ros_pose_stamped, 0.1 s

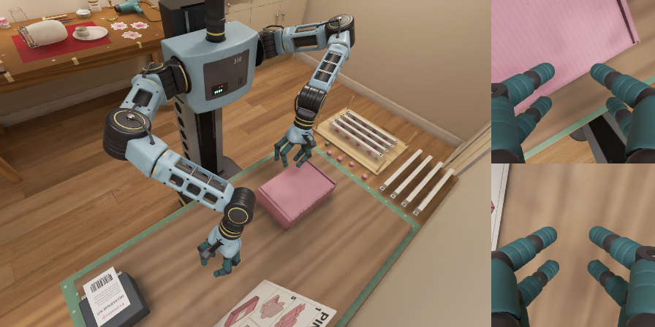R 555 -381 93, 5 -40 -92, -98 -20 4, 28, tips 19 -22 131, 19 22 131, -19 22 131, -19 -22 131. L 461 6 162, 13 -27 -95, -50 -85 17, 31, tips 19 23 131, 19 -24 131, -19 -30 131, -19 42 131. Base. Camera 741 -487 782, -45 45 -77, 65 76 6
right_pose: {position: {x: 0.5548, y: -0.3814, z: 0.0927}, orientation: {x: 0.762, y: -0.614, z: 0.147, w: 0.144}}
right_gripper: {position: 0.0279}
right_thumb: {thumb_x: 0.0186, thumb_y: -0.0221, thumb_z: 0.1313}
right_index: {index_x: 0.0186, index_y: 0.0221, index_z: 0.1313}
right_middle: {middle_x: -0.0186, middle_y: 0.0224, middle_z: 0.1308}
right_ring: {ring_x: -0.0186, ring_y: -0.0224, ring_z: 0.1313}
left_pose: {position: {x: 0.4612, y: 0.0057, z: 0.1616}, orientation: {x: 0.956, y: -0.252, z: 0.097, w: 0.117}}
left_gripper: {position: 0.0312}
left_thumb: {thumb_x: 0.0186, thumb_y: 0.0230, thumb_z: 0.1310}
left_index: {index_x: 0.0186, index_y: -0.0244, index_z: 0.1311}
left_middle: {middle_x: -0.0186, middle_y: -0.0296, middle_z: 0.1312}
left_ring: {ring_x: -0.0186, ring_y: 0.0422, ring_z: 0.1313}
base: {forward: 0.0000, left: 0.0000, turn_left: 0.000}

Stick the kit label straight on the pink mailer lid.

right_pose: {position: {x: 0.5162, y: -0.4407, z: 0.0916}, orientation: {x: 0.637, y: -0.713, z: 0.224, w: 0.188}}
right_gripper: {position: 0.0282}
right_index: {index_x: 0.0186, index_y: 0.0220, index_z: 0.1313}
right_middle: {middle_x: -0.0186, middle_y: 0.0222, middle_z: 0.1308}
right_ring: {ring_x: -0.0186, ring_y: -0.0229, ring_z: 0.1316}
left_pose: {position: {x: 0.4589, y: 0.0175, z: 0.1671}, orientation: {x: 0.985, y: -0.095, z: 0.032, w: 0.138}}
left_gripper: {position: 0.0224}
left_thumb: {thumb_x: 0.0187, thumb_y: 0.0180, thumb_z: 0.1310}
left_index: {index_x: 0.0186, index_y: -0.0194, index_z: 0.1311}
left_middle: {middle_x: -0.0186, middle_y: -0.0246, middle_z: 0.1312}
left_ring: {ring_x: -0.0186, ring_y: 0.0425, ring_z: 0.1313}
base: {forward: 0.0000, left: -0.0001, turn_left: 0.000}
